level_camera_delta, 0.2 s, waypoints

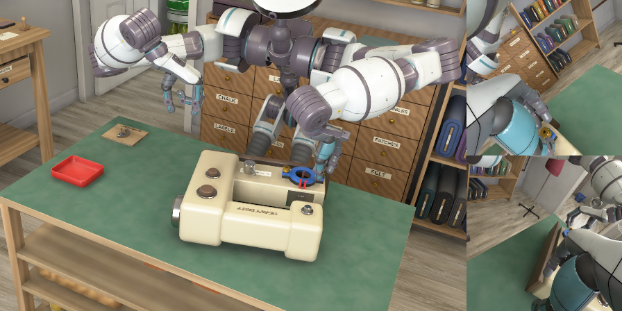R -87 662 1336, 0 100 0, 99 0 -15, 26, tips 21 26 153, 22 90 154, 9 54 93. L 300 735 1180, 1 100 2, -54 2 -84, 26, tips 21 -35 153, 34 -81 155, 9 -81 155. Base. Camera 874, 4 52 86, 100 -8 0

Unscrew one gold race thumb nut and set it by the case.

R500500500500500500501t500500500i500499500m500500501 L500500500500500500499t500498500i500501500m500501500 B500500500
